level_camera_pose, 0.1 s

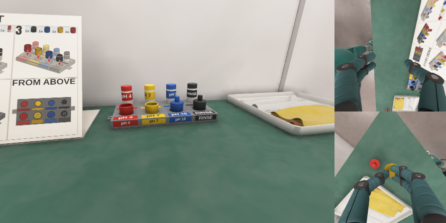R 588 75 263, 1 100 -1, -54 -1 -84, 2, tips 0 -10 146, 12 9 147, -12 11 147. L -299 -154 117, -1 100 0, -20 0 98, 64, tips 0 41 145, 12 -40 147, -12 -40 147. Base. Head -12 20. Camera 998, 0 34 94, 100 0 0
R647519316501600499446499416002t500500500i500500500m500500500 L425462279499600500480500598064t500500500i500500500m500500500 B500500500 E500500

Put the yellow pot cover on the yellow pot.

R641517318500600499446499416000t500506497i500495498m500495498 L425462279499600500480500598065
